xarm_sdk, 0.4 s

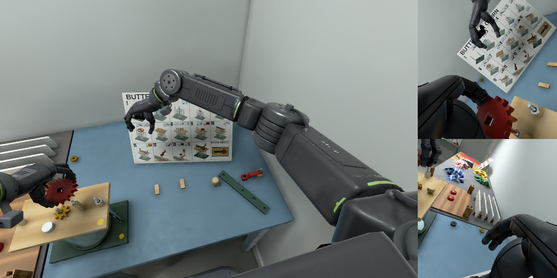R 579 89 264, -15 23 -96, 36 92 16, 46, tips 13 10 104, 20 68 105, 5 69 105, -9 34 55, -18 33 50. L 402 277 292, 2 1 -100, -90 44 -1, 55, tips 12 -7 105, 20 -74 106, 6 -75 105, -8 -35 48, -18 -35 43. Base. Camera 125 -16 739, 60 -16 -79, -25 -97 0
right.set_servo_cartesian([578.9, 88.7, 263.9, 170.5, -12.8, 160.6])
right.set_gripper_position(481)
right.move_thumb(12.7, 10.3, 104.4)
right.move_index(19.9, 68.4, 105.4)
right.move_middle(5.2, 68.6, 105.1)
right.move_ring(-8.5, 33.8, 55.4)
right.move_little(-18.2, 33.3, 49.8)
left.set_servo_cartesian([401.6, 277.3, 292.4, -179.2, 1.3, -116.3])
left.set_gripper_position(584)
left.move_thumb(12.1, -6.6, 104.7)
left.move_index(19.7, -74.0, 105.6)
left.move_middle(5.6, -75.1, 105.2)
left.move_ring(-8.3, -35.3, 47.5)
left.move_little(-18.3, -34.8, 42.7)
base.move(0.0, 0.0, 0.0)

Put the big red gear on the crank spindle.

right.set_servo_cartesian([580.3, 88.6, 263.3, 170.5, -12.8, 160.5])
right.set_gripper_position(479)
right.move_thumb(12.6, 10.6, 104.4)
right.move_index(19.8, 68.9, 105.3)
right.move_ring(-8.5, 33.9, 54.8)
right.move_little(-17.9, 33.4, 49.3)
left.set_servo_cartesian([395.2, 275.8, 270.5, -179.6, 1.0, -116.5])
left.set_gripper_position(427)
left.move_thumb(12.7, -18.2, 104.5)
left.move_index(19.6, -68.1, 105.7)
left.move_middle(5.0, -69.2, 105.2)
left.move_ring(-8.4, -34.6, 48.3)
left.move_little(-18.0, -34.8, 42.6)
base.move(0.0, -0.1, 0.0)
